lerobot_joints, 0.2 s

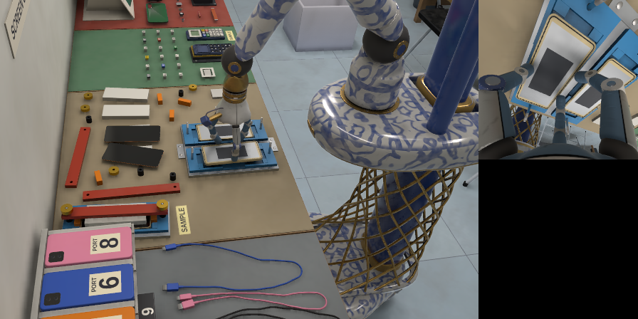R joints -22 36 -20 122 28 26 69, 442 31 46, 0 0 -100, 1 -100 0, 65, tips 0 -51 146, 28 22 146, -28 22 145. Torso joints 580. Base. Camera 670 1032 892, -19 -73 -66, -98 19 7
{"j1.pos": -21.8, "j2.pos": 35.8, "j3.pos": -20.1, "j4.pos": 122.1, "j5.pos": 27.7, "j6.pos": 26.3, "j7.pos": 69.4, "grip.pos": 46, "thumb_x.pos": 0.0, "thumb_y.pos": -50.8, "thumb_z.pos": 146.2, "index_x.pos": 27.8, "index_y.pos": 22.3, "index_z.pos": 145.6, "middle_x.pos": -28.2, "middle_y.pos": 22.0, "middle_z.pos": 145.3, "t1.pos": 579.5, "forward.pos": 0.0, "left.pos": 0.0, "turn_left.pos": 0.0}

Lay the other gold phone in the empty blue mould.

{"j1.pos": -21.6, "j2.pos": 35.7, "j3.pos": -19.8, "j4.pos": 122.5, "j5.pos": 28.0, "j6.pos": 25.3, "j7.pos": 69.1, "grip.pos": 36, "thumb_x.pos": 0.0, "thumb_y.pos": -37.4, "thumb_z.pos": 144.6, "index_x.pos": 22.8, "index_y.pos": 13.2, "index_z.pos": 143.2, "middle_x.pos": -23.2, "middle_y.pos": 13.4, "middle_z.pos": 143.1, "t1.pos": 579.6, "forward.pos": -0.1, "left.pos": 0.1, "turn_left.pos": 0.0}
